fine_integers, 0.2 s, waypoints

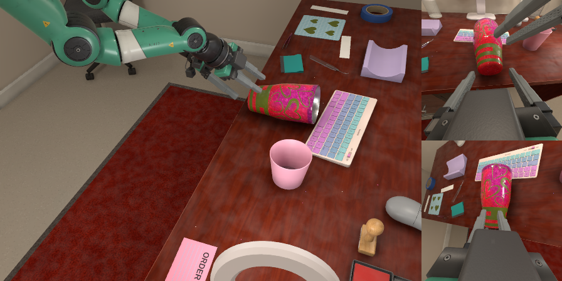R 452 99 122, 59 35 -72, -12 -85 -51, 26. L 396 145 66, 83 -28 -48, -24 -96 13, 80. Base. Camera 538 -650 675, -21 67 -71, 97 23 -7
45249,9918,12181,-25189,3775,-7914,2568,39565,14490,6579,25027,-2107,14501,8000,0,0,0

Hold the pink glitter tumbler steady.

45259,9930,11788,-25178,3774,-7923,2568,39547,14495,6184,25028,-2099,14504,8000,-1,-7,0
